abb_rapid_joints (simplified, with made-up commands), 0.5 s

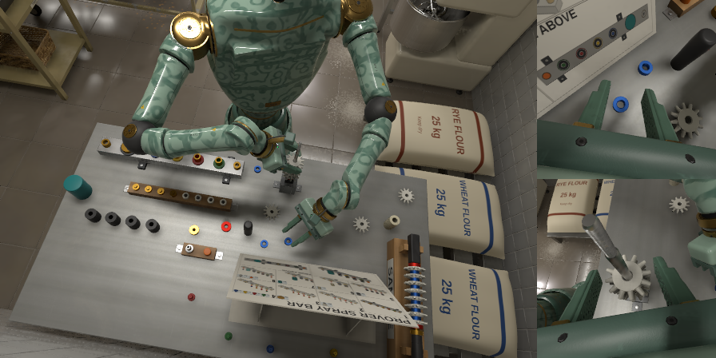R joints 79 41 -60 119 -113 78 -33, 462 -35 198, 10 70 -71, 99 -14 0, 63. L joints 81 7 -76 56 -102 57 -54, 642 -83 64, 19 -68 -70, -97 -26 -1, 38. Torso joints 256. Base. Camera 850 -274 1029, -38 17 -91, 27 96 6
T_ROB_R: MoveAbsJ [78.6,41.3,-60.3,118.6,-112.6,78.4,-33.3], v10, fine, tool0;
T_ROB_R: g_MoveTo 62.5;
T_ROB_L: MoveAbsJ [81.2,6.9,-76.2,56.1,-102.5,57.2,-53.6], v10, fine, tool0;
T_ROB_L: g_MoveTo 38.3;
Set_torso [255.7];
Set_base [0.0,0.0,0.0];

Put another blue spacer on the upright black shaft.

T_ROB_R: MoveAbsJ [78.9,43.8,-59.1,119.7,-110.6,79.1,-34.8], v20, fine, tool0;
T_ROB_R: g_MoveTo 69.9;
T_ROB_L: MoveAbsJ [80.1,6.5,-76.1,54.8,-102.2,56.3,-54.9], v20, fine, tool0;
